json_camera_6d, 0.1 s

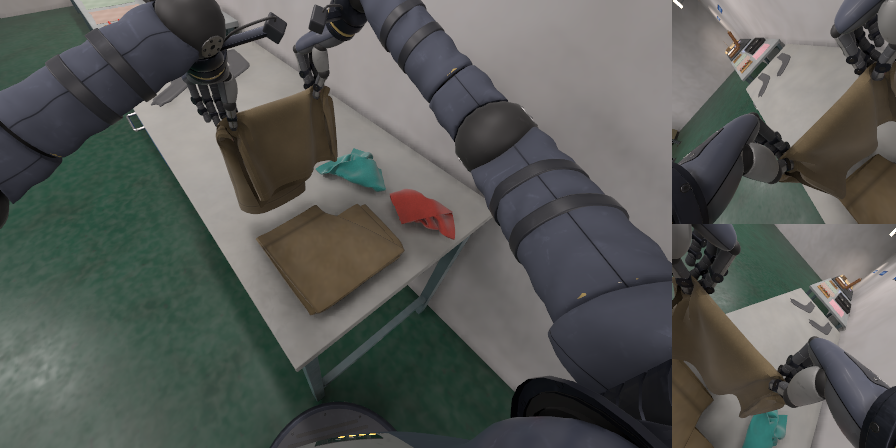R -48 -291 629, -2 60 80, -81 -48 34, 0, tips 23 35 124, 22 52 126, 3 47 126, -13 47 122, -28 49 109. L -197 -200 553, -1 59 81, 40 74 -54, 1, tips 13 -34 124, 21 -50 125, 3 -51 127, -13 -48 122, -27 -49 110. Base. Head -12 52. Camera 1454, 0 -62 -79
{"right": {"position": [-0.048, -0.291, 0.629], "rotation": [-0.585, 0.643, -0.494, -0.811, -0.476, 0.341], "gripper": 0.000, "thumb": [0.023, 0.035, 0.124], "index": [0.022, 0.052, 0.126], "middle": [0.003, 0.047, 0.126], "ring": [-0.013, 0.047, 0.122], "little": [-0.028, 0.049, 0.109]}, "left": {"position": [-0.197, -0.200, 0.553], "rotation": [0.915, -0.320, 0.247, 0.404, 0.739, -0.539], "gripper": 0.001, "thumb": [0.013, -0.034, 0.124], "index": [0.021, -0.050, 0.125], "middle": [0.003, -0.051, 0.127], "ring": [-0.013, -0.048, 0.122], "little": [-0.027, -0.049, 0.110]}, "base": [0.000, 0.000, 0.000], "head": [-0.209, 0.907]}

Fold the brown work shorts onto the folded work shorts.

{"right": {"position": [-0.048, -0.291, 0.629], "rotation": [-0.585, 0.643, -0.494, -0.811, -0.476, 0.341], "gripper": 0.000, "thumb": [0.022, 0.078, 0.099], "index": [0.017, 0.022, 0.110], "middle": [0.006, 0.034, 0.117], "ring": [-0.013, 0.048, 0.122], "little": [-0.028, 0.049, 0.109]}, "left": {"position": [-0.197, -0.200, 0.552], "rotation": [0.915, -0.320, 0.247, 0.404, 0.739, -0.539], "gripper": 0.000, "thumb": [0.021, -0.081, 0.098], "index": [0.018, -0.023, 0.111], "middle": [0.006, -0.034, 0.118], "ring": [-0.012, -0.047, 0.122], "little": [-0.028, -0.050, 0.109]}, "base": [0.000, 0.000, 0.000], "head": [-0.207, 0.906]}
